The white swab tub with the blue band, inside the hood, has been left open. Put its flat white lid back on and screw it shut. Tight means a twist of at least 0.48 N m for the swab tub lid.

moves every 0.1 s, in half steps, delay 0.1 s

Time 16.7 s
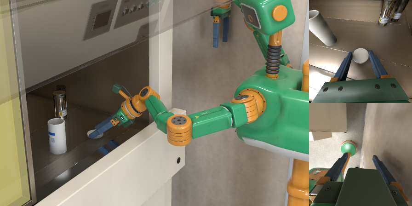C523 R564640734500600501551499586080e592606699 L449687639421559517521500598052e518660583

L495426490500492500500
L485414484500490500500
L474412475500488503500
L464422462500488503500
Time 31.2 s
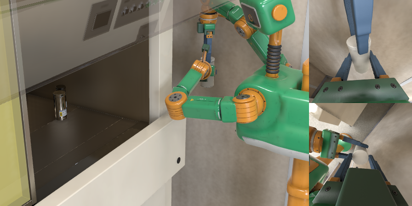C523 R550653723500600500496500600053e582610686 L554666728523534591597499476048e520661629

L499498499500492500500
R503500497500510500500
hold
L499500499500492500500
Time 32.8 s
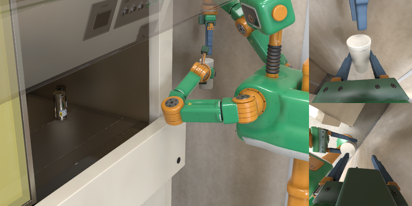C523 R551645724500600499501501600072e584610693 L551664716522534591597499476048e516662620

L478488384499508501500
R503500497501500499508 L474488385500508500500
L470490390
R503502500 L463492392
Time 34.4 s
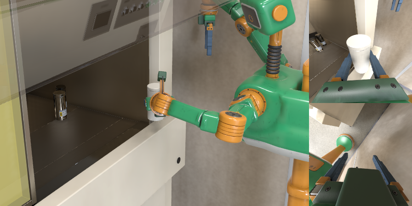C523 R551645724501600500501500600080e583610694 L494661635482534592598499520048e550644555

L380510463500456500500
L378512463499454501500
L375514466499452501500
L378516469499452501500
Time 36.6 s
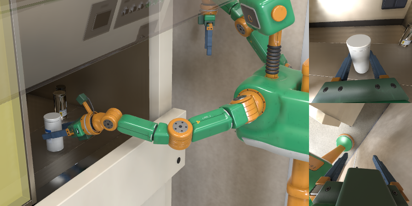C523 R551645724501600500501500600080e584610694 L417677615413535536538500592048e519663583

hold
R504500501
hold
L506502500
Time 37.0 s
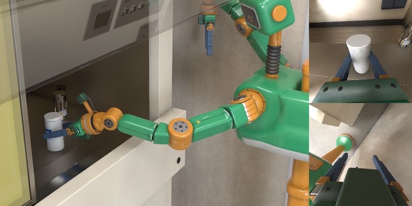C523 R551645724501600500501500600080e584610694 L417677616413535536538500592048e519663582

L506506500
L504508501
L504508501
L506506503
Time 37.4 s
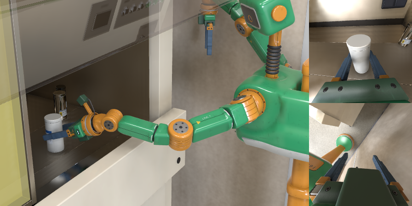C523 R551645724501600500501500600080e584610694 L417679616413535536538500592048e519664582

hold
hold
hold
L504500501500500500532
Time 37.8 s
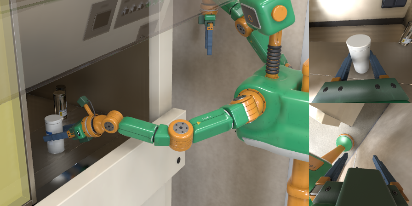C523 R551645724501600500501500600080e584610694 L417679616413535536538500592048e520664582

hold
hold
L504496501
L506496500
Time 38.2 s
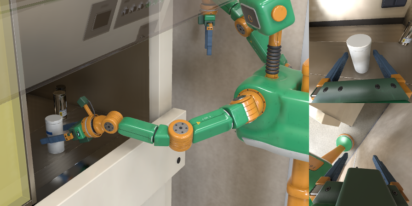C523 R551645724501600500501500600080e584610694 L417680616413535536538500592080e520664582

L512492495
L522488493
L539480486
L556474480
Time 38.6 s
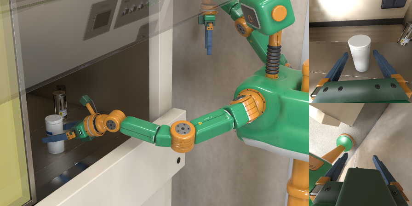C523 R551645724501600500501500600080e584610694 L420678615413535536538500592080e521664580

L568468475
L571466475
L563470478
L547478486497502500500
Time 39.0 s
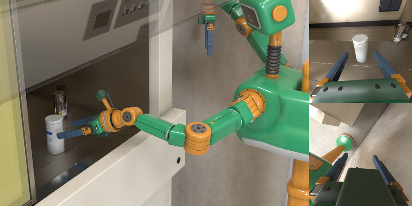C523 R551645724501600500501500600080e584610694 L433671609413534536538499593080e530658566

L528488493
L513494498
L507498501
hold
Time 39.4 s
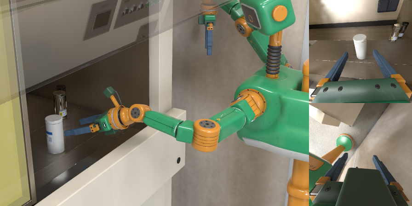C523 R551645724501600500501500600080e584610695 L438669607413535536539500592080e535654562

hold
hold
hold
hold
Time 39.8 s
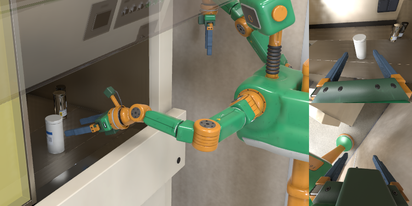C523 R551645724501600500501500600080e584610694 L438669607413535536539500592080e535653561

hold
hold
hold
hold
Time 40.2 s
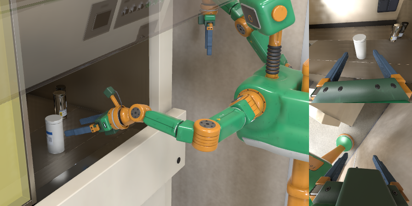C523 R551645724501600500501500600080e584610694 L438669607414535536539500592080e535653561

hold
hold
hold
hold
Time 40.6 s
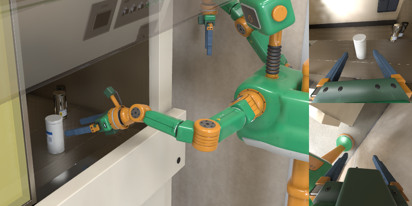C523 R551645724501600500501500600080e584610694 L438669607414535536539500592080e535653561

done
